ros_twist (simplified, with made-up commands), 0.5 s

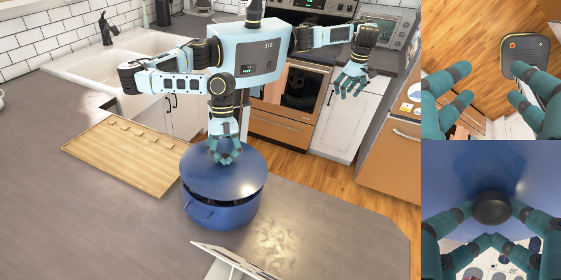R 485 -300 197, 38 -9 -92, 22 98 0, 30, tips 18 -22 131, 19 25 132, -19 5 125, -19 -5 125. L 330 298 220, 0 0 -100, -5 -100 0, 38, tips 18 27 131, 19 -27 131, -19 -27 131, -19 27 131. Base. Camera 1011 -558 754, -72 29 -64, 37 93 1

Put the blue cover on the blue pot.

right_twist: {linear: {x: -0.002, y: -0.001, z: -0.035}, angular: {x: 0.00, y: 0.00, z: 0.00}}
right_gripper: {position: 0.016}
right_thumb: {thumb_x: 0.000, thumb_y: 0.000, thumb_z: 0.000}
right_index: {index_x: 0.000, index_y: 0.000, index_z: 0.000}
right_middle: {middle_x: 0.000, middle_y: 0.000, middle_z: 0.000}
right_ring: {ring_x: 0.000, ring_y: 0.000, ring_z: 0.000}
left_twist: {linear: {x: 0.000, y: 0.000, z: 0.000}, angular: {x: 0.00, y: 0.00, z: 0.00}}
left_gripper: {position: 0.038}
left_thumb: {thumb_x: 0.000, thumb_y: 0.000, thumb_z: 0.000}
left_index: {index_x: 0.000, index_y: 0.000, index_z: 0.000}
left_middle: {middle_x: 0.000, middle_y: 0.000, middle_z: 0.000}
left_ring: {ring_x: 0.000, ring_y: 0.000, ring_z: 0.000}
cmd_vel: {linear: {x: 0.000, y: 0.000}, angular: {z: 0.000}}
